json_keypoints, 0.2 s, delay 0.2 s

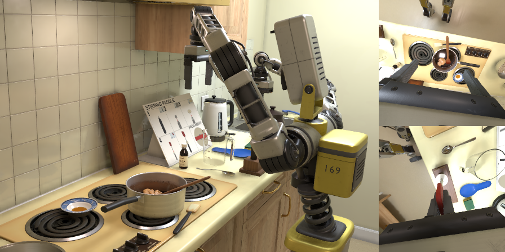R 391 -383 286, 0 -1 -100, 100 -5 0, 8. L 367 143 453, 0 0 -100, 0 100 0, 110. Base. Camera -375 1341 673, 52 -81 -25, -83 -55 4
{"right": {"points": [391.6, -381.9, 405.9, 377.1, -382.5, 285.9, 405.5, -383.8, 285.9]}, "left": {"points": [367.1, 142.9, 572.7, 367.2, 207.8, 452.6, 367.4, 77.8, 452.8]}, "base": [0.0, 0.0, 0.000]}

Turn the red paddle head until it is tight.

{"right": {"points": [393.2, -383.0, 398.9, 386.9, -375.1, 278.9, 398.5, -391.4, 278.9]}, "left": {"points": [368.3, 142.2, 572.7, 368.3, 207.1, 452.7, 368.5, 77.1, 452.7]}, "base": [-0.1, 0.0, 0.000]}
